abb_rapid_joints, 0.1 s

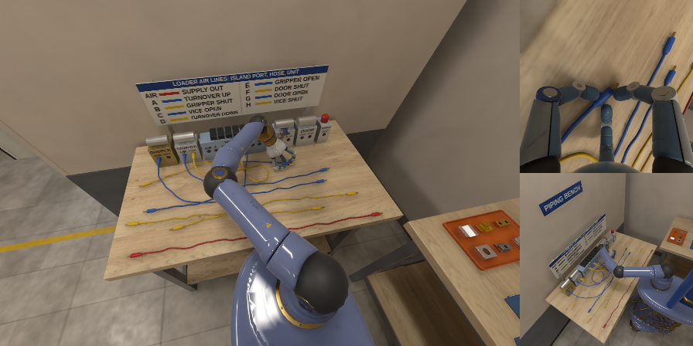R joints -38 89 -84 75 55 76 139, 579 -114 11, -19 -51 -84, -96 -9 27, 23, tips 0 -20 133, 17 9 132, -17 10 133. Torso joints 542. Base. Head -12 52. Camera 14 136 709, 60 -13 -79, -21 -98 0
MoveAbsJ [-37.9,88.9,-83.5,75.3,55.1,75.9,138.9], vmax, fine, tool0;
g_MoveTo 23.4;
Set_thumb [0.0,-19.9,132.7];
Set_index [16.9,9.4,132.1];
Set_middle [-17.0,10.2,133.1];
Set_torso [542.0];
Set_base [0.0,0.0,0.0];
Set_head [-12.0,51.9];

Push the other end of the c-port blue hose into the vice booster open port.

MoveAbsJ [-37.7,89.2,-83.3,74.9,55.2,75.7,139.1], vmax, fine, tool0;
g_MoveTo 23.9;
Set_thumb [0.0,-20.2,132.4];
Set_index [17.0,9.5,132.2];
Set_middle [-17.3,10.6,133.1];
